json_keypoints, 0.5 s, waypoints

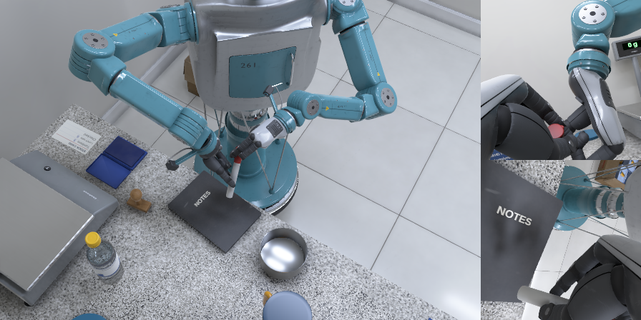R 506 -172 129, 60 47 -65, -77 11 -63, 5, tips 17 30 124, 16 57 126, 7 45 63. L 469 -156 183, 11 -79 -60, -69 38 -62, 0, tips 18 -41 122, 18 -49 122, 6 -45 69. Camera 1156 -309 1259, -52 13 -84, 22 98 1
{"right": {"points": [434.6, -228.3, 206.5, 516.1, -173.4, 136.5, 496.6, -170.6, 120.6], "thumb": [16.8, 30.5, 124.4], "index": [16.1, 56.6, 125.8], "middle": [6.6, 45.0, 62.9]}, "left": {"points": [456.1, -61.3, 255.4, 462.2, -152.3, 176.8, 476.1, -159.8, 189.2], "thumb": [18.2, -41.2, 121.6], "index": [17.6, -49.4, 121.8], "middle": [6.2, -44.5, 69.0]}}

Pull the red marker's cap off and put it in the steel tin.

{"right": {"points": [434.9, -229.2, 205.6, 514.3, -174.1, 133.7, 498.9, -171.9, 121.2], "thumb": [20.7, 63.1, 110.9], "index": [22.4, 24.7, 109.1], "middle": [6.6, 45.0, 63.0]}, "left": {"points": [456.3, -60.1, 256.4, 463.0, -150.8, 177.5, 476.8, -158.3, 189.9], "thumb": [17.8, -47.3, 119.1], "index": [18.2, -43.7, 119.4], "middle": [6.6, -45.4, 67.2]}}
